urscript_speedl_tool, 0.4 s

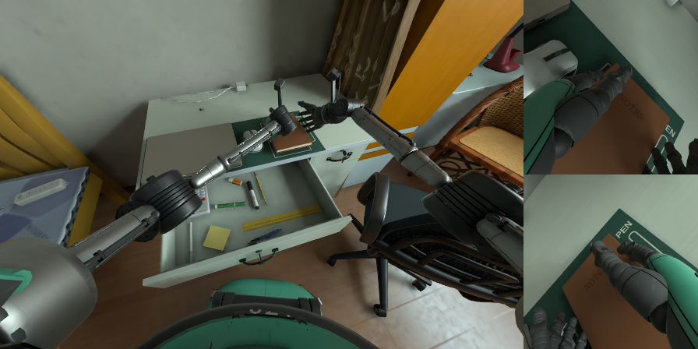R 112 420 559, -87 46 18, 43 51 75, 35, tips 69 88 87, 32 132 108, 6 142 114, -21 133 109, -46 110 96. L 88 431 556, 60 51 61, 79 -47 -39, 34, tips 69 -88 87, 32 -133 108, 6 -141 114, -21 -132 110, -46 -111 95. Base. Head 4 46. Camera 1262, -1 81 59, 100 1 0

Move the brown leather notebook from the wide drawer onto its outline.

speedl(in_tool([-0.004, 0.000, 0.003, 0.02, 0.01, -0.01]), a=5) # right
rq_move(164) # right
set_thumb([0.000, 0.000, 0.000]) # right
set_index([0.000, 0.000, 0.000]) # right
set_middle([-0.002, -0.003, 0.000]) # right
set_ring([0.000, 0.000, 0.000]) # right
set_little([-0.001, 0.003, 0.000]) # right
speedl(in_tool([-0.005, -0.002, 0.001, 0.04, 0.00, 0.02]), a=5) # left
rq_move(166) # left
set_thumb([0.000, 0.000, 0.000]) # left
set_index([0.000, 0.000, 0.000]) # left
set_middle([0.000, 0.000, 0.000]) # left
set_ring([0.000, 0.000, 0.000]) # left
set_little([0.000, 0.000, 0.000]) # left
set_base([0.000, 0.000, 0.000])
set_head([0.00, 0.00])
